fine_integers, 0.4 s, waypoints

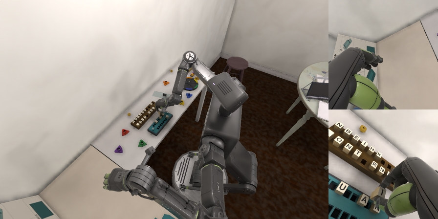R 428 -115 86, 4 0 -100, 96 -27 4, 5, tips 15 34 124, 16 62 125, 7 44 63, -10 41 57, -22 41 51. L 349 491 380, 0 0 -100, -100 0 0, 96, tips 15 12 123, 21 -106 124, 4 -106 125, -13 -107 122, -28 -104 102. Base. Camera 131 643 1087, 21 -60 -77, -94 -33 0
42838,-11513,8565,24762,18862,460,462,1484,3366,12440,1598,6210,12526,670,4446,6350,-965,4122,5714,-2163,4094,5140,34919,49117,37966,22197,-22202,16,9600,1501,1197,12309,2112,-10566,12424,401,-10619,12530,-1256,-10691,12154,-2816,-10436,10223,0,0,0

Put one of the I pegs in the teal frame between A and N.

41741,-11815,8293,24769,18873,385,0,1670,4946,11842,1825,4625,11962,667,4435,6351,-1017,4206,5637,-2109,4047,5162,34924,49120,37992,22210,-22212,6,9600,1500,1197,12309,2112,-10566,12424,401,-10619,12530,-1256,-10691,12154,-2816,-10436,10223,-8,-3,1
